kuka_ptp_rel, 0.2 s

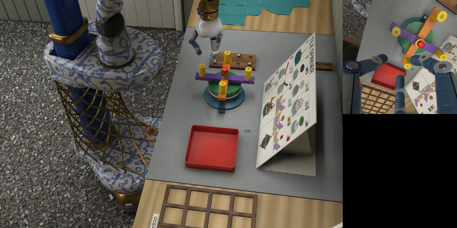R joints 13 13 12 94 -3 73 -15, 490 -25 244, 0 -1 -100, 97 24 -1, 46, tips 0 -34 146, 25 15 146, -25 15 146. Torso joints 495. Base. Camera 984 -1105 1228, -36 58 -73, 88 46 -7

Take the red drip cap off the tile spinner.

PTP_REL {A1 -2.97, A2 2.55, A3 -0.34, A4 -2.59, A5 -0.58, A6 0.34, A7 10.59}
GRIP(49.8)
SET_base({forward 0.3, left 0.0, turn_left 0.05})
